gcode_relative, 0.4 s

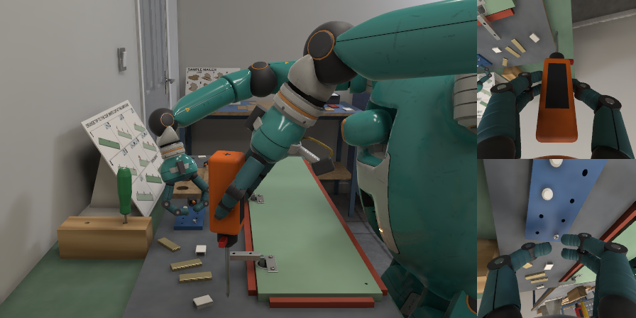R 534 -79 54, -31 24 -92, -90 -39 20, 12, tips 0 -15 129, 12 14 131, -12 14 130. L 442 336 251, 52 -14 -84, 27 96 0, 35, tips 0 27 145, 12 -26 146, -12 -26 146. Base. Camera 440 863 461, -2 -96 -27, -100 2 1

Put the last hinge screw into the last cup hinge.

T1 G91 G1 X-5.5 Y3.8 Z-11.8 A-0.7 B-0.3 C14.8 S12.1
T2 G91 G1 X0.2 Y-0.5 Z0.2 A0.0 B0.0 C0.0 S20.5
T2 M100 (thumb) 0.0 -1.1 -1.1
T2 M100 (index) 0.0 -0.4 0.9
T2 M100 (middle) 0.0 -1.0 1.0
